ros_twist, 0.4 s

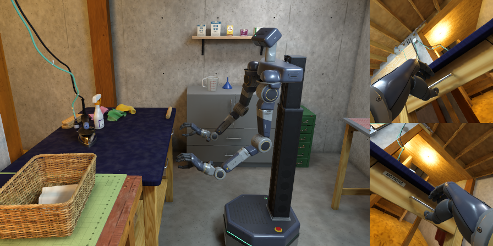R 565 -232 774, 95 0 -31, 31 0 95, 35, tips 15 22 124, 21 72 125, 4 73 125, -12 73 122, -28 75 109. L 565 277 772, 97 0 -26, -26 0 -97, 35, tips 15 -22 124, 21 -72 125, 4 -73 125, -12 -73 122, -28 -75 109. Base. Camera 480 1767 1511, 3 -95 -32, -100 -3 0

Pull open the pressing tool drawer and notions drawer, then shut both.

right_twist: {linear: {x: 0.069, y: 0.006, z: -0.010}, angular: {x: 0.00, y: -0.12, z: 0.00}}
right_gripper: {position: 0.034}
right_thumb: {thumb_x: 0.000, thumb_y: 0.008, thumb_z: 0.000}
right_index: {index_x: 0.000, index_y: -0.006, index_z: 0.000}
right_middle: {middle_x: 0.000, middle_y: -0.003, middle_z: 0.000}
right_ring: {ring_x: 0.000, ring_y: -0.003, ring_z: 0.000}
right_little: {little_x: 0.000, little_y: -0.002, little_z: 0.000}
left_twist: {linear: {x: 0.060, y: -0.001, z: -0.002}, angular: {x: 0.00, y: 0.00, z: 0.00}}
left_gripper: {position: 0.034}
left_thumb: {thumb_x: 0.000, thumb_y: 0.001, thumb_z: -0.001}
left_index: {index_x: 0.000, index_y: 0.000, index_z: 0.000}
left_middle: {middle_x: 0.000, middle_y: 0.003, middle_z: 0.000}
left_ring: {ring_x: 0.000, ring_y: 0.003, ring_z: 0.000}
left_little: {little_x: 0.000, little_y: 0.003, little_z: 0.000}
cmd_vel: {linear: {x: 0.000, y: 0.000}, angular: {z: 0.000}}
